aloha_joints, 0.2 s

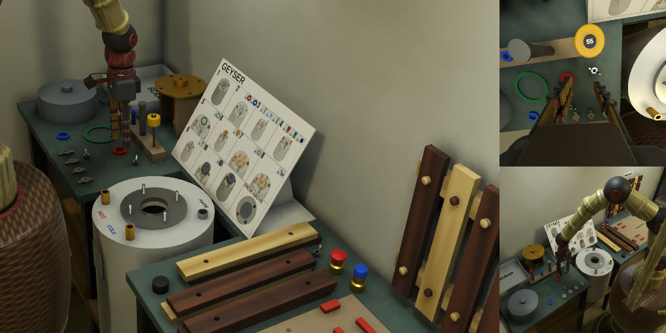R joints -40 16 37 96 -1 31 41, 424 332 75, -1 -1 -100, 0 -100 1, 47. Torso joints 266. Base. Camera 5 -1181 986, 40 75 -54, 90 -43 7
[-0.702, 0.287, 0.653, 1.671, -0.012, 0.537, 0.708, 0.36, 0.266, 0.000, 0.000, 0.000]

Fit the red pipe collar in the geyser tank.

[-0.738, 0.348, 0.647, 1.611, 0.004, 0.537, 0.730, 0.36, 0.266, 0.000, 0.000, 0.000]
